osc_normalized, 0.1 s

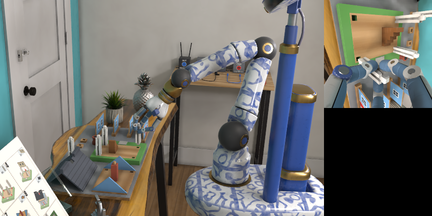R 413 -37 113, 61 3 -79, 65 -58 48, 14, tips 0 -9 146, 9 6 147, -22 13 144. Base. Camera 316 1500 753, 1 -94 -34, -100 -2 3

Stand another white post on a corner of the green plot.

[0.000, -0.001, -0.006, -0.013, -0.006, 0.000, 1.00, 0.000, 0.000, 0.000, 0.000, 0.000, 0.000, 0.000, 0.000, 0.000, 0.000, 0.000, 0.000]
